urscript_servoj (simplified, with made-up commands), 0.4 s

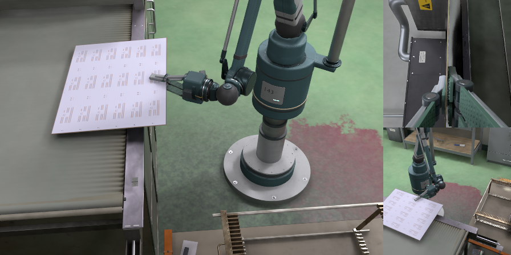R joints 2 29 155 -87 81 -1, 689 -318 1123, 13 -99 -5, -2 4 -100, 1. Torso joints 168. Camera 1762 485 2192, -60 -36 -71, -50 86 -1
servoj([0.0288, 0.5093, 2.7081, -1.5248, 1.4105, -0.0206])
rq_move(254)
set_torso([0.168])

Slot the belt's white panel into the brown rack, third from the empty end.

servoj([-0.0505, 0.3533, 2.4959, -1.4932, 1.4963, -0.0335])
rq_move(255)
